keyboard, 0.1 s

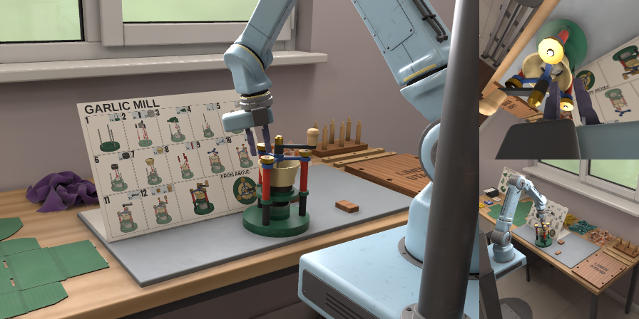R 59 303 1100, 21 98 1, -98 21 -6, 20. Base. Camera 1252, 0 29 96, 100 -1 0

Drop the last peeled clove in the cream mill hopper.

> a2 r19
